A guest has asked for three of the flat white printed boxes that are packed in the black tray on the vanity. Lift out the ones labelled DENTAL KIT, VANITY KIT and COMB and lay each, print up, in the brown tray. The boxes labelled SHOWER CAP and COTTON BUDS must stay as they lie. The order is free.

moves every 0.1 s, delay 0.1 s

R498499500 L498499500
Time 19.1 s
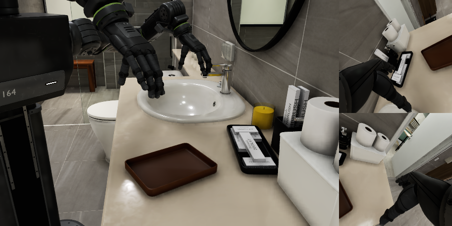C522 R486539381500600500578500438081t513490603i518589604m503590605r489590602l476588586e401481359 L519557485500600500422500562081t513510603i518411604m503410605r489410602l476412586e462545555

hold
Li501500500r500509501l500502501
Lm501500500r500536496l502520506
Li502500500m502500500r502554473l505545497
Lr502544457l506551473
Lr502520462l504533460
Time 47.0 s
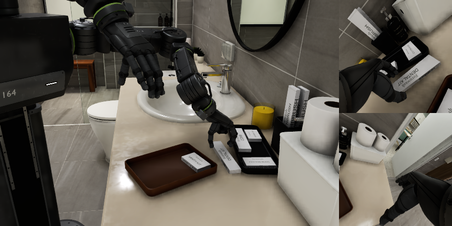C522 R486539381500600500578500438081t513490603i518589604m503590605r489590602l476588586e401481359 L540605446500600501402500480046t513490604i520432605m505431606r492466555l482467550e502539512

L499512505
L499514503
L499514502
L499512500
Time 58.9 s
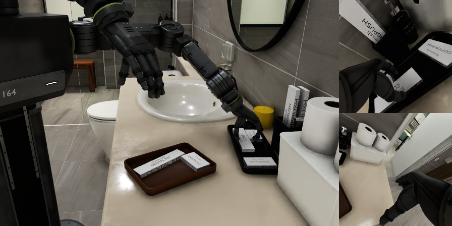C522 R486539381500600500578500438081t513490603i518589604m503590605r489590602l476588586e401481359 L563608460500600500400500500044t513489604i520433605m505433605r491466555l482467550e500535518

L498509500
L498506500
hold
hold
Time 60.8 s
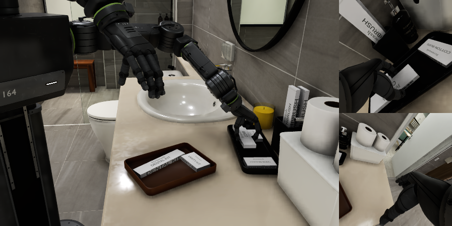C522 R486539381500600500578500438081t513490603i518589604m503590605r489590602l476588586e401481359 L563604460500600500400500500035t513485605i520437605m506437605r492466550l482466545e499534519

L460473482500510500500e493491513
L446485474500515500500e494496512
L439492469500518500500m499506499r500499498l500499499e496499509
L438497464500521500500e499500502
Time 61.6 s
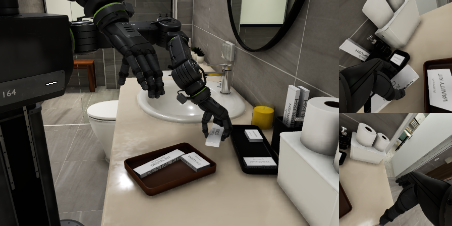C522 R486539381500600500578500438081t513490603i518589604m503590605r489590602l476588586e401481359 L531597440500600500407500537035t512485605i520437605m505437605r492465547l482465543e498532521

L444500454500525500500e513500474
L444499454500525501500e513500471
L444499455500525501500e513500467
L444499455500525501500e513499463
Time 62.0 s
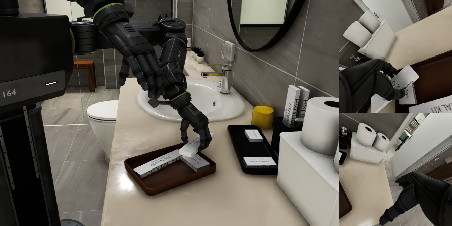C522 R486539381500600500578500438081t513490603i518589604m503590605r489590602l476588586e401481359 L513597426500600501421500561035t512485605i520437605m505437605r492465547l482465543e502531512

L446501456499524500500e512499460
L452506462499523500500
L462513470499521500500
L475517481500517501500
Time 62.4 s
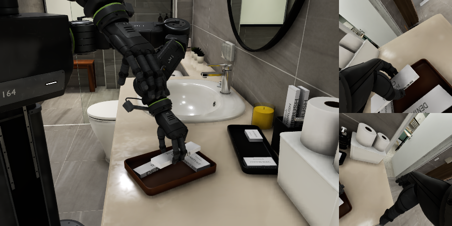C522 R486539381500600500578500438081t513490603i518589604m503590605r489590602l476588586e401481359 L498599413501600500439500579035t512485605i520437605m505437605r492465547l482465543e505532501

L487518491500511501500
L494513497500506500500
L498507500500503500500
hold
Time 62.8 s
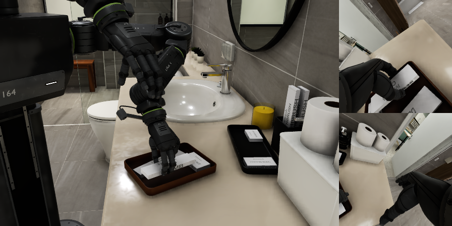C522 R486539381500600500578500438081t513490603i518589604m503590605r489590602l476588586e401481359 L495604411500600500447500585035t512485605i520437605m505437605r492465547l482465543e506534498

hold
hold
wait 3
L498503500
L498507499
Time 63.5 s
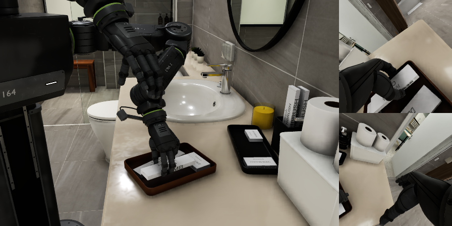C522 R486539381500600500578500438081t513490603i518589604m503590605r489590602l476588586e401481359 L495604411500600500448500585035t512485605i520437605m505437605r492465547l482465543e506534498

L498512499500501500500
L498514499
L498515500
L498513500
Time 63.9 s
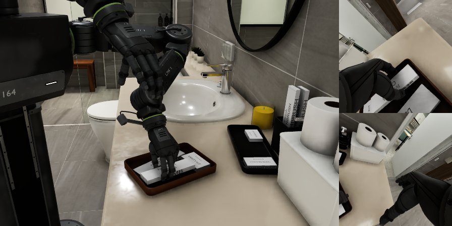C522 R486539381500600500578500438081t513490603i518589604m503590605r489590602l476588586e401481359 L495609410500600500448499586035t512485605i520437605m505437605r492465547l482465543e506537497

L498508500
hold
L499501500
hold
hold
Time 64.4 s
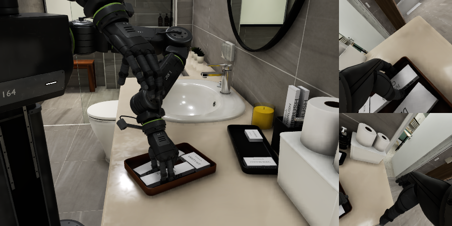C522 R486539381500600500578500438081t513490603i518589604m503590605r489590602l476588586e401481359 L494611410500600500448500586035t512485605i520437605m505437605r492465547l482465543e506538497

Lt501494499i500503499m500503499r500499500
L499500500500501500500t499500500i500500501m500501500r500500499
Lt500501500i500499500m500499500r500501500
Lt500501500i500498500m500498500r500501500
Lt500501500i500497500m500497500
Lt500502500i500496500m500497500
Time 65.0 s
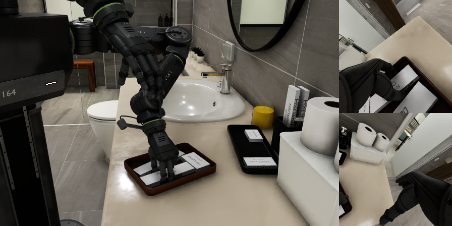C522 R486539381500600500578500438081t513490603i518589604m503590605r489590602l476588586e401481359 L494611410500600500449500586039t512487605i520435605m505436605r492466547l482465543e506538497

Lt500504500i500495500m500495500r500500502l500500501
Li500495500m500495500r500500504l501502503
Li500496500l500502504
Lm501497500l500501502
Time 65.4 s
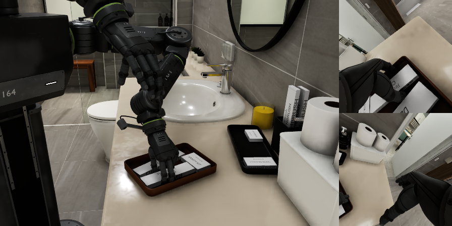C522 R486539381500600500578500438081t513490603i518589604m503590605r489590602l476588586e401481359 L494611410500600500449500586047t512490605i520431605m505431605r492466551l482467546e506538497

L499498500i501498500r500500502l500500501
L499494500t500499500l500500501
L499486500i500501500r500500504l501500503e501489501
L499476500t500496500m500502500
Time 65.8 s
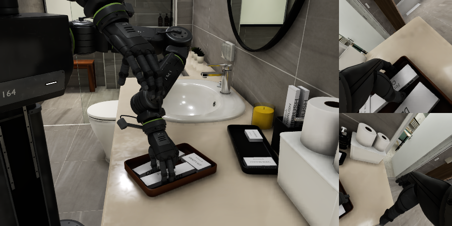C522 R486539381500600500578500438081t513490603i518589604m503590605r489590602l476588586e401481359 L494609410500600500449500586048t512490605i520429605m506429605r492466553l482467548e506537497

L499473500t501500500i500502500
L498476500t500497500l500500501
L499483500t500502500i500501500
hold
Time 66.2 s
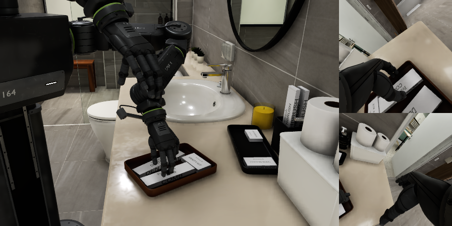C522 R486539381500600500578500438081t513490603i518589604m503590605r489590602l476588586e401481359 L494602410500600500449500586045t513488605i520431605m506431605r492466555l482467550e506533498

Lt500502500
hold
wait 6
L499494500t500506500i500495500m500494500
L499486500t500512500i500489500m500489500
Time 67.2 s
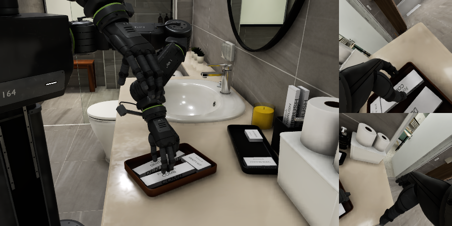C522 R486539381500600500578500438081t513490603i518589604m503590605r489590602l476588586e401481359 L494601410500600500449500586046t513490605i520431605m506431605r492466555l482467550e506532499

L499473500i500489500m500489500
L499461500
L499453500e497475505
L498450500
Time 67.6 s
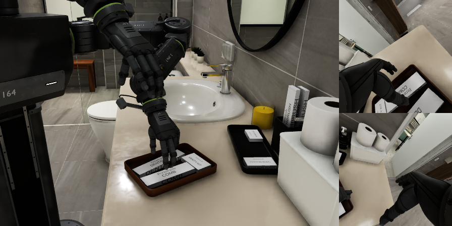C522 R486539381500600500578500438081t513490603i518589604m503590605r489590602l476588586e401481359 L495593410500600500449500586069t512501605i520420606m506420605r492466555l482467550e505527501

L499458500
L498468500
L498481500
hold
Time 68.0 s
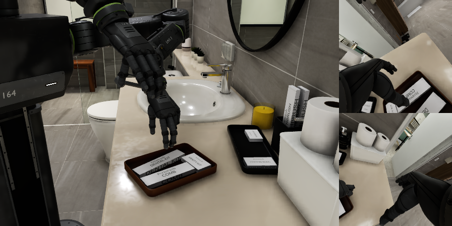C522 R486539381500600500578500438081t513490603i518589604m503590605r489590602l476588586e401481359 L495580410500600500449500586070t512502605i520419606m506419605r492466555l482467550e504522502

hold
hold
hold
hold
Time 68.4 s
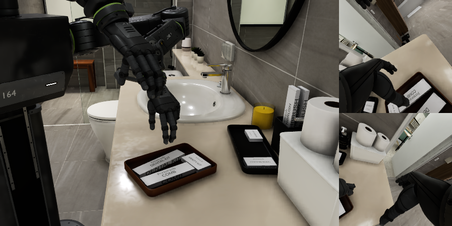C522 R486539381500600500578500438081t513490603i518589604m503590605r489590602l476588586e401481359 L494579411500600500449500586070t512502605i520419606m506419605r492466555l482467550e504521502

hold
hold
hold
hold
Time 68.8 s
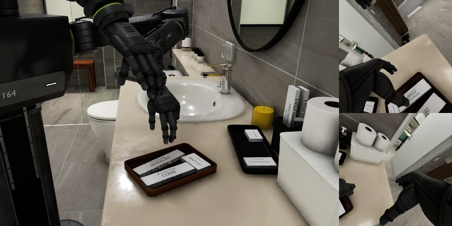C522 R486539381500600500578500438081t513490603i518589604m503590605r489590602l476588586e401481359 L494579410500600500449500586070t512502605i520419606m506419605r492466555l482467550e504521502

hold
hold
hold
hold
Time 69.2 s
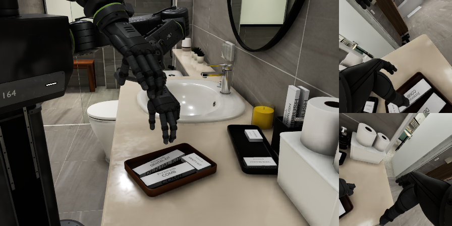C522 R486539381500600500578500438081t513490603i518589604m503590605r489590602l476588586e401481359 L494579410500600500449500586070t512502605i520419606m506419605r492466555l482467550e504521502

done
